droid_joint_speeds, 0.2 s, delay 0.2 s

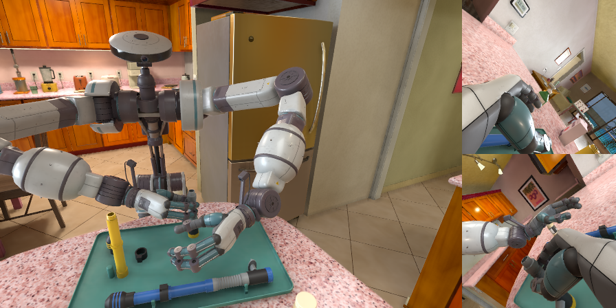R joints 106 37 -119 124 140 21 21, 514 165 130, -29 90 -31, 95 31 3, 20, tips 22 38 153, 29 77 154, 6 78 154. L joints -52 133 31 100 69 36 109, 723 133 167, -10 -97 -20, -99 10 1, 63, tips 22 -16 153, 30 -99 154, 6 -100 154. Torso joints 544. Camera 1204 165 585, -91 17 -38, 17 98 2

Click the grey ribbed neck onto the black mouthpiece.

[0.00, 0.00, 0.00, 0.00, 0.00, 0.00, 0.00, 0.83, -0.004, -0.091, 0.020, 0.000, 0.061, 0.016, 0.000, 0.041, 0.010, 0.00, 0.00, 0.00, 0.00, 0.00, 0.00, 0.00, 0.46, 0.000, 0.000, 0.000, 0.000, 0.000, 0.000, 0.000, 0.000, 0.000, 0.000]
